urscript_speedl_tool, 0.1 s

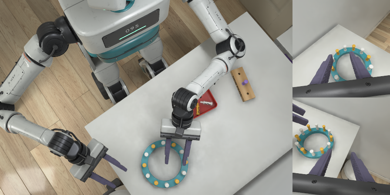R -113 1073 -67, 58 70 -41, -57 0 -82, 57. L 93 1074 -11, -7 70 -72, -100 -1 8, 51. Base. Camera 1221, -1 98 20, 100 1 0

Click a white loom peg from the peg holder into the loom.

speedl(in_tool([-0.019, 0.014, -0.052, 0.00, 0.00, 0.00]), a=5) # right
rq_move(135) # right
speedl(in_tool([-0.081, -0.033, -0.163, 0.00, 0.00, 0.00]), a=5) # left
rq_move(140) # left
set_base([0.000, 0.000, 0.00])
